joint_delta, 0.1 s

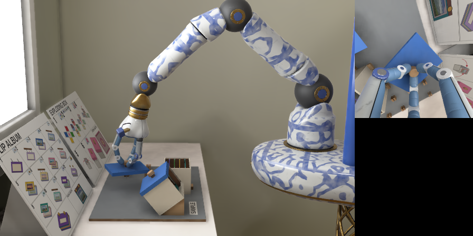R joints -30 42 -10 93 3 32 54, 589 204 106, 25 1 -97, 82 -54 20, 14, tips 0 -15 146, 12 7 146, -14 8 146. Torso joints 524. Base. Camera -2 1423 528, 32 -92 -21, -94 -33 1

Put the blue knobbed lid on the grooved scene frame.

R556470544515489510395486t500513493i480490487m520489488 B500500500
